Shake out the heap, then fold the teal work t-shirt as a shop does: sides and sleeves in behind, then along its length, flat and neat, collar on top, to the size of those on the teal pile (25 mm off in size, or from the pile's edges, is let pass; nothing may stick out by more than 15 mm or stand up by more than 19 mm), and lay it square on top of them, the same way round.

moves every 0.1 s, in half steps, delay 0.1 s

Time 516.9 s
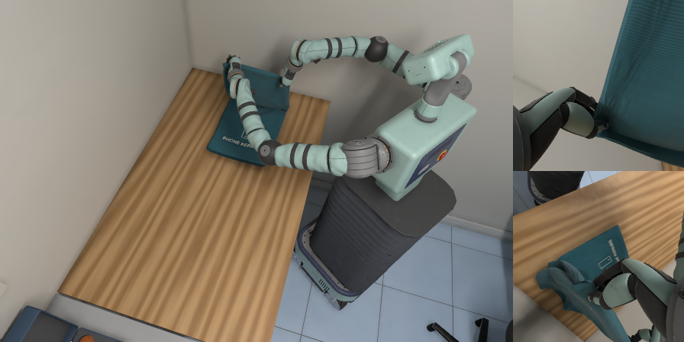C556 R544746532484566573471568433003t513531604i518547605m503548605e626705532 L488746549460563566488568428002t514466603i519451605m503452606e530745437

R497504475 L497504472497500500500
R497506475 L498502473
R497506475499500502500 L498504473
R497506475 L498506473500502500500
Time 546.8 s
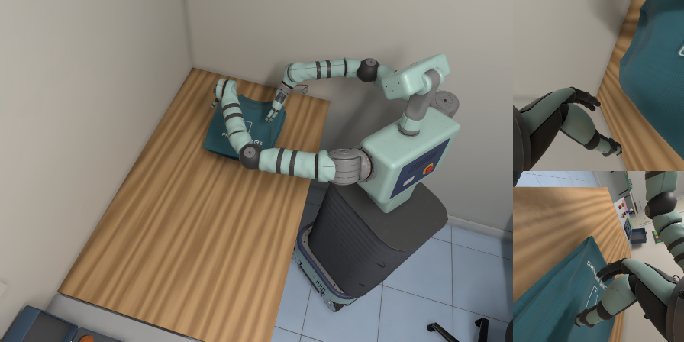C556 R536781520471594518460505409070t513498605i518581605m503581605e628729533 L474772529451587508483499401070t512502604i518420605m503419605e515744435

hold
hold
hold
hold
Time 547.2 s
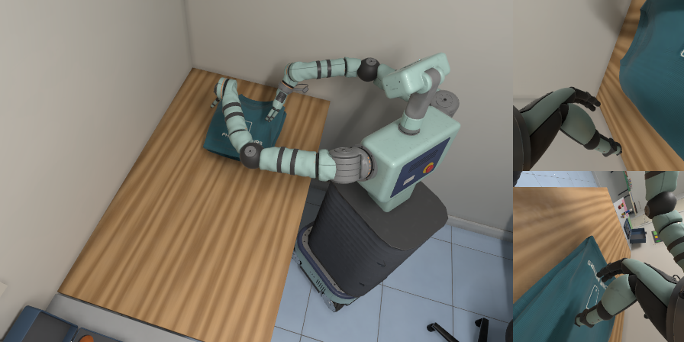C556 R535781519471594518460505409070t513498605i518581605m503581605e628729533 L474772528451587508483500401070t512502604i518420605m503419605e515744435

Re498518496
Re498538496
R504496498e498550492
Re496554488
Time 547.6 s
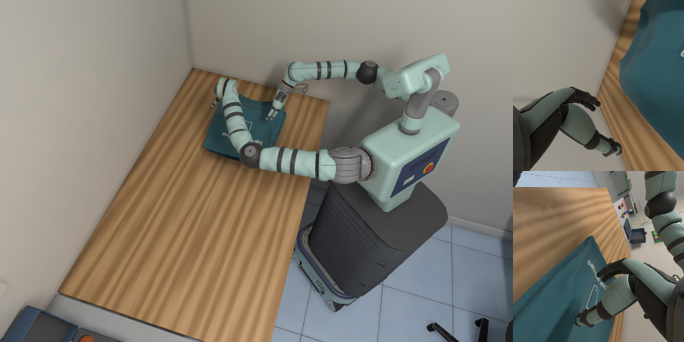C556 R536781519471594518460505409070t513498605i518581605m503581605e628733533 L474772529451587508483499401070t512502604i518420605m503419605e515744435

Re493554481
Re492552476
Re489546469
Re487542465
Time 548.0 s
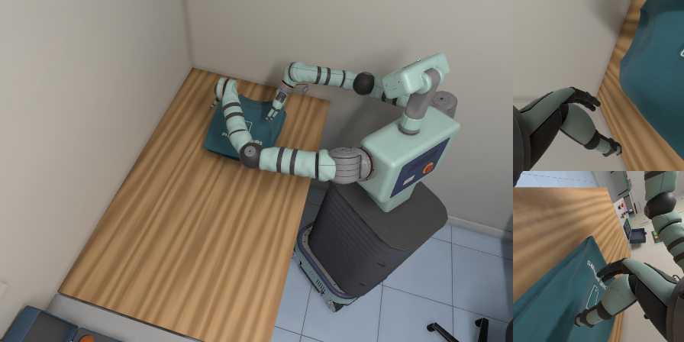C556 R536781519471594518460505408070t513498605i518581605m503581605e627747529 L474772528451587508483500401070t512502604i518420605m503419605e515744435

Re485538461
Re483534457
Re485522461
hold
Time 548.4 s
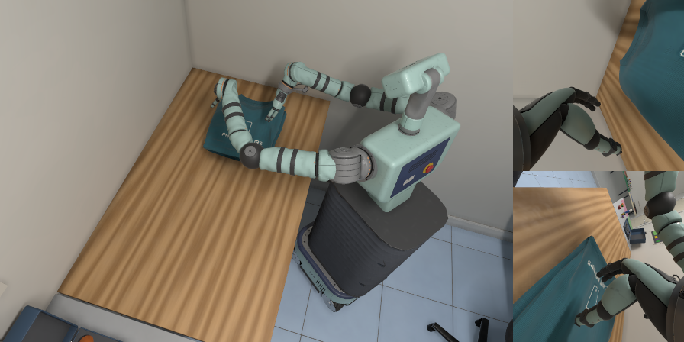C556 R536781519471594518460505409070t513498605i518581605m503581605e624755520 L474772528451587508483500401070t512502604i518420605m503419605e515744435

hold
hold
R515496517495510504500t500501500i500499500 L517500518498498503500t500499500
R524494533488520507500t500507501i500495501m500497500e529522532 L528502538495496504500t501493501i500505501m500502500
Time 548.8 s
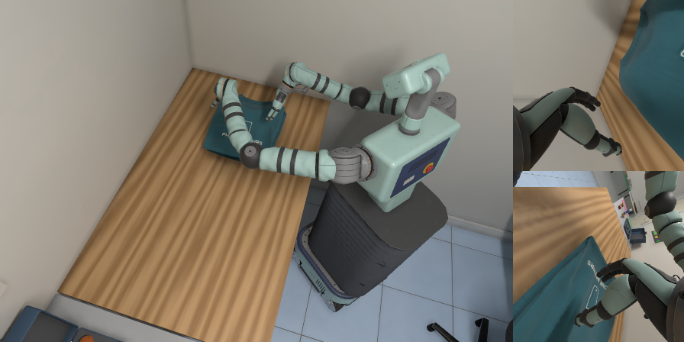C556 R536781520471594518459505409070t513498605i518581605m503581605e624755520 L474772529450586508483499401070t512502604i518420605m503419605e515744435

R527494539486522507500t500502500i500497500e536518540 L535502545493494503500t500498500i500502500
R526494541486522507500t500504500i500496500m500495500e537514539 L535504545492494504500t500496500i500504500m500505500
R525496538487522506500i500497499m500495500e538512537 L533504544494494506500t500497500m500505500
R524494535487522506500t500503500i500496500m500495500e539510535 L533502541494494506500t500496500i500504500m500505500
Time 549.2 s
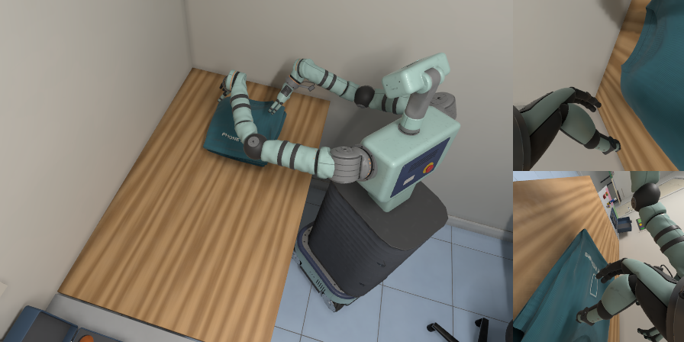C556 R541780528469594513444493418062t513502605i518576605m503577605e632761528 L481774539448585501488493401062t513498605i518424606m503422605e518744445

R524494535486522507500t500503500i500496500m500496500e540510534 L533504541495496504500t500496500i500504500m500505500
R523494534488520507500t500503500m500497500e538506530 L531502540495496504500t500496500m500502500
R516496523492512504500t500504500i500496500e522502517 L521500523t501485499i499509500m500505500
Rt501515499i500490499m500495499 Lt500499500i500501500m500501500
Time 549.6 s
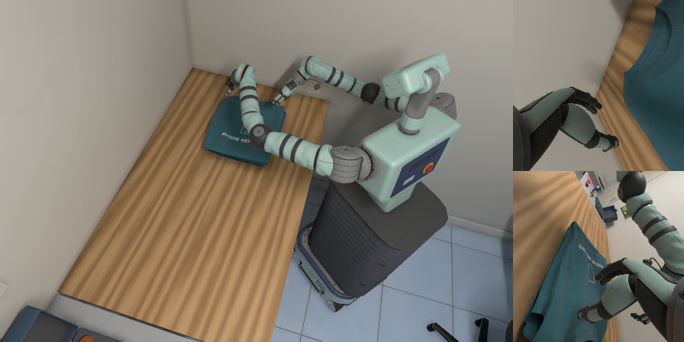C556 R545780536466594509432483429053t513506605i518571605m503572605e642763536 L487776548445584495491489401049t513490605i518429606m503428605e523744456

Rt500501500i500499500m500499500 L502496497
Ri500503500m500501500
R503498499500502500500t499496500i500504501m500500501 L503496499t500501500i500501500m500502500
R511496512496508502500i500501500 L513498513498498503500
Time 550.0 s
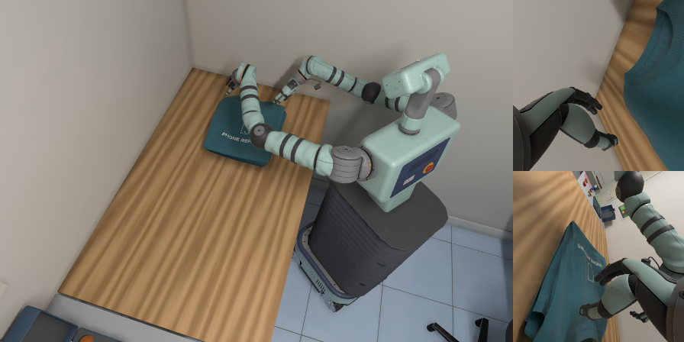C556 R545780536466594509431482429049t513509605i518570605m503571605e643763536 L487776548445584496491489401050t513492605i518429606m503429605e523744456

R519496525492514504500t500501500i500498500e524506514 L525502531495496504500t500500499i500501500
R524496533489518505500t500502500m500499500 L531504537495494504500t500498500i500501500
R524494535488520507500t501512499i500493499m500496499 L532502538495494504500t500489499i500507499m500504499
R523494534488522507500t500503500i500497500m500496500 L531502537495496504500t500496500i500503500m500504500
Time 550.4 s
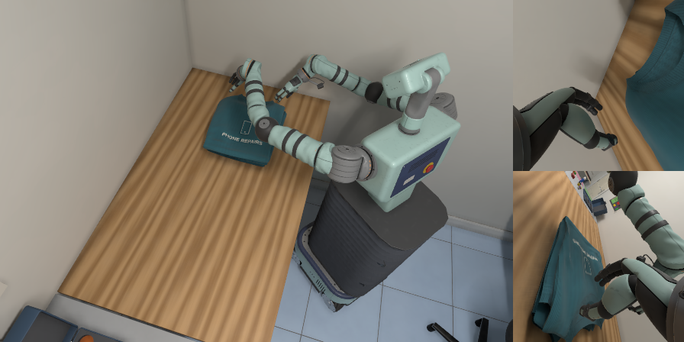C556 R549780542464593507425476439046t513510605i518568605m503569605e647765539 L492777555444582491495486401047t513490604i518431606m503431605e528743463

R521494530488520507500t500508499i500494500m500496500 L529502536495496504500t500492499i500505499
R516496520492512504500t500498500i500501500m500499500 L521500523t500502500i500500501
Ri500501500 L510498507i500499500
R501498498 Li500499500
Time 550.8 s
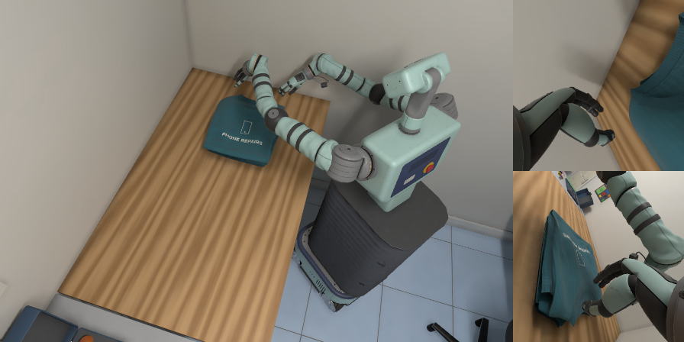C556 R552779548461592505419469450037t513515604i518565605m503566605e653768540 L496778561442581487498483402038t513485604i518435606m503434605e536741473

Rt500498500
hold
hold
hold
R503496499
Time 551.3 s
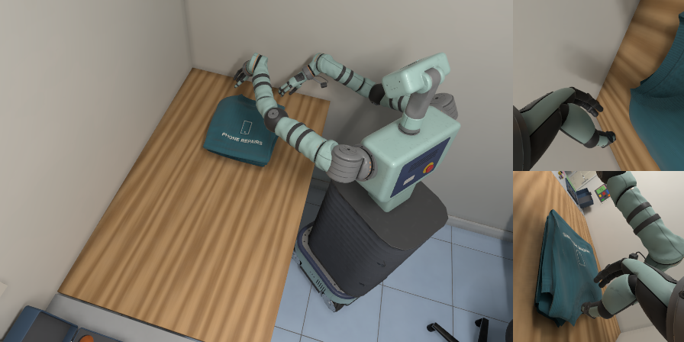C556 R552779548462592505419469450039t513513604i518565605m503566605e653768540 L496778561442581487498483402039t513486604i518435605m503434605e536741473

R503496499 L503496495
hold
hold
hold
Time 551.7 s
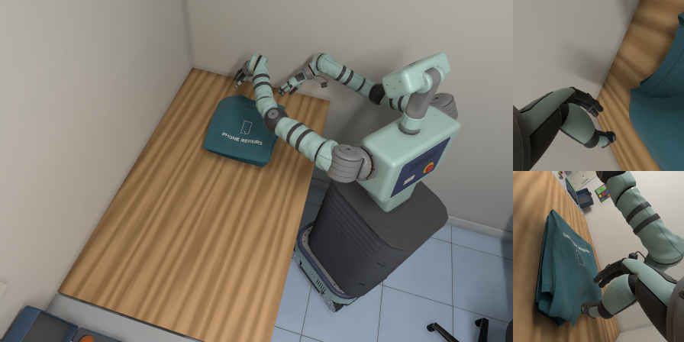C556 R552779548462592505419469450039t513513604i518565605m503566605e653768540 L496778561442581487497483402039t513486604i518435605m503434605e536741473

Re489510488
Re478522471
Re474524463
Re473520465
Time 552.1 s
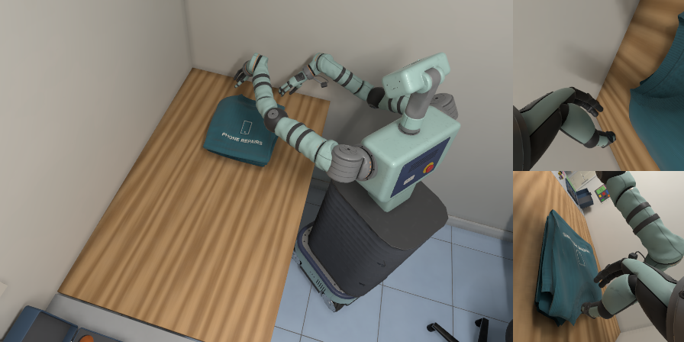C556 R552779548461592505419469450039t513513604i518565605m503566605e650772536 L496778561442581487498483402039t513486604i518435605m503434605e536741473

R502496497500502500500
hold
hold
hold
R503506499e502500508 L504506498e509512508
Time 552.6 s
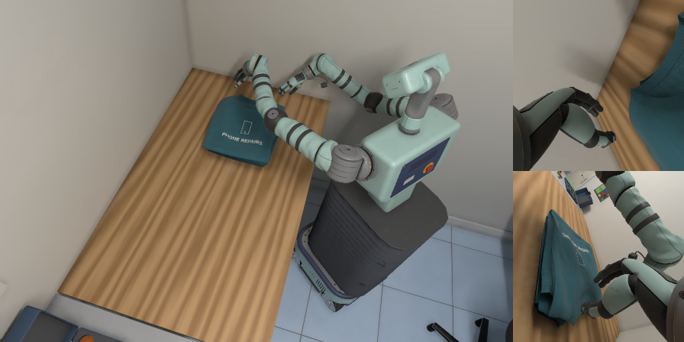C556 R552779548461592505419469450039t513513604i518565605m503566605e648774533 L496778561442581487498483402039t513486604i518435605m503434605e536741473

R502524501e509510526 L504524498e505544511
R502538501498500499500e515524539 L503540499497500501500e501570510
R502542501e513532545 L500544500e495580511
R500530500e512528544 L501532498e493576507
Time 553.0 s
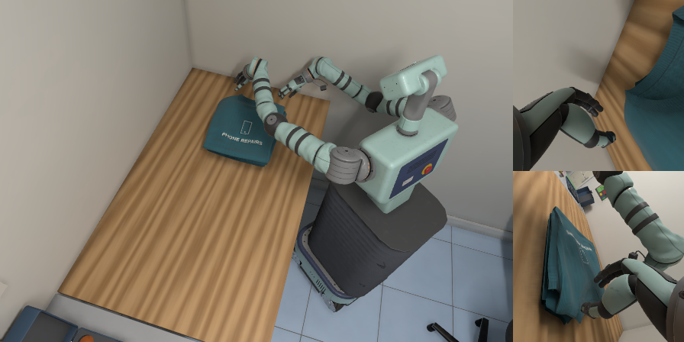C556 R552785548462592505419469451039t513513604i518565605m503566605e651777538 L496784561443581487497482402039t513486604i518435605m503434605e536750473

R502512497e512508537 L503508495502500501500e498556506
R504494493502498501500e511490524 L504490493e507526507
Re504488508 L506486494502500501500
R504498498500500500500 L505496496
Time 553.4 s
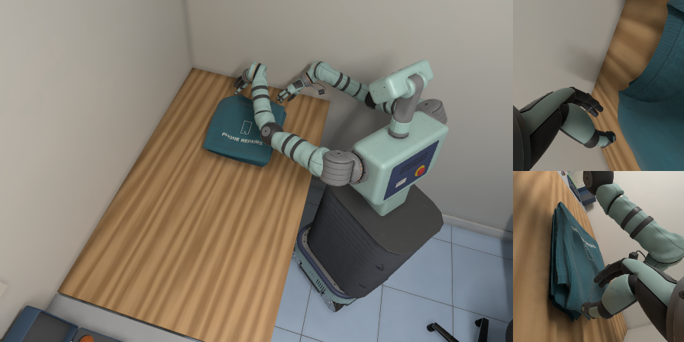C556 R552789548462592505419469450039t513513604i518565605m503566605e654780545 L496788561442581487497483402039t513486604i518435605m503434605e535763474

hold
R500500500
hold
hold
